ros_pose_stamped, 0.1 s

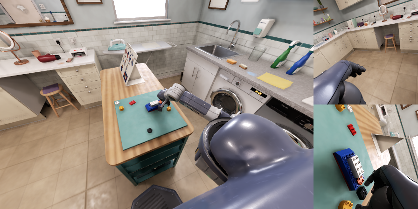R 506 -380 84, 11 -40 -91, 98 21 3, 28, tips 15 17 124, 15 77 126, 7 44 74, -10 40 66, -22 39 59. L 233 389 246, 35 -17 -92, -79 -58 -19, 96, tips 15 12 123, 21 -106 124, 4 -106 125, -13 -107 122, -28 -104 102. Base. Head -33 45. Camera 99 -45 591, 59 -38 -71, -55 -84 0
right_pose: {position: {x: 0.5056, y: -0.3803, z: 0.0843}, orientation: {x: 0.618, y: 0.758, z: -0.123, w: 0.171}}
right_gripper: {position: 0.0285}
right_thumb: {thumb_x: 0.0149, thumb_y: 0.0168, thumb_z: 0.1242}
right_index: {index_x: 0.0147, index_y: 0.0769, index_z: 0.1255}
right_middle: {middle_x: 0.0066, middle_y: 0.0436, middle_z: 0.0741}
right_ring: {ring_x: -0.0096, ring_y: 0.0402, ring_z: 0.0656}
right_little: {little_x: -0.0215, little_y: 0.0389, little_z: 0.0595}
left_pose: {position: {x: 0.2334, y: 0.3892, z: 0.2458}, orientation: {x: -0.866, y: 0.458, z: -0.200, w: 0.005}}
left_gripper: {position: 0.0960}
left_thumb: {thumb_x: 0.0150, thumb_y: 0.0120, thumb_z: 0.1231}
left_index: {index_x: 0.0211, index_y: -0.1056, index_z: 0.1242}
left_middle: {middle_x: 0.0040, middle_y: -0.1062, middle_z: 0.1253}
left_ring: {ring_x: -0.0126, ring_y: -0.1069, ring_z: 0.1215}
left_little: {little_x: -0.0282, little_y: -0.1044, little_z: 0.1022}
base: {forward: 0.0000, left: 0.0000, turn_left: 0.000}
head: {pan: -0.580, tilt: 0.791}

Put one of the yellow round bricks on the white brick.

right_pose: {position: {x: 0.4865, y: -0.3969, z: 0.0707}, orientation: {x: 0.565, y: 0.797, z: -0.120, w: 0.175}}
right_thumb: {thumb_x: 0.0151, thumb_y: 0.0166, thumb_z: 0.1243}
right_index: {index_x: 0.0148, index_y: 0.0771, index_z: 0.1256}
right_ring: {ring_x: -0.0097, ring_y: 0.0398, ring_z: 0.0649}
right_little: {little_x: -0.0214, little_y: 0.0390, little_z: 0.0595}
left_pose: {position: {x: 0.2333, y: 0.3894, z: 0.2456}, orientation: {x: -0.866, y: 0.458, z: -0.200, w: 0.005}}
base: {forward: 0.0001, left: 0.0000, turn_left: 0.000}
